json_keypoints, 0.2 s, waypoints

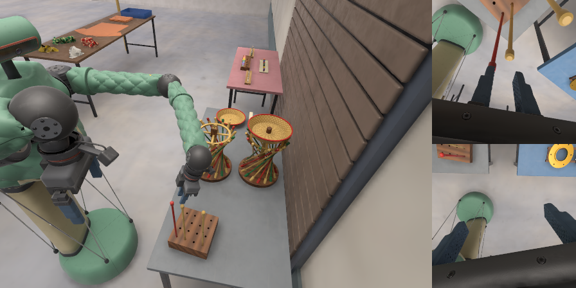R 495 -552 1446, 0 0 -100, 0 -100 0, 110. L 679 -345 1133, -32 -7 -95, 22 -98 -1, 28. Base. Camera 728 -871 1868, 10 75 -66, 99 -8 5
{"right": {"points": [495.6, -551.7, 1565.9, 495.4, -486.6, 1446.0, 495.3, -616.6, 1445.9]}, "left": {"points": [717.6, -337.1, 1246.6, 684.5, -368.3, 1133.1, 674.0, -321.9, 1133.4]}, "base": [0.0, 0.0, 0.000]}

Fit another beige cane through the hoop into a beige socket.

{"right": {"points": [495.6, -551.6, 1565.9, 495.3, -486.3, 1446.0, 495.3, -616.3, 1445.7]}, "left": {"points": [718.3, -340.9, 1231.0, 685.2, -373.8, 1117.8, 674.3, -326.9, 1117.6]}}
